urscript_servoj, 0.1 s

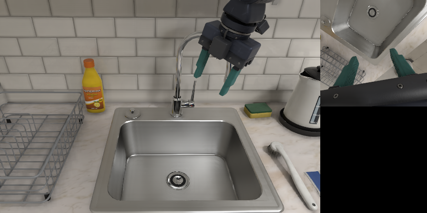R joints -79 1 -38 110 5 54 82, 569 326 327, 15 22 -96, -66 -70 -26, 65. Camera 57 452 584, 84 -1 -54, -1 -100 1
servoj([-1.3847, 0.0142, -0.6576, 1.9280, 0.0926, 0.9408, 1.4335])
rq_move(105)

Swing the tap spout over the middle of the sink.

servoj([-1.3056, -0.0189, -0.7092, 2.0073, 0.0970, 0.8145, 1.0087])
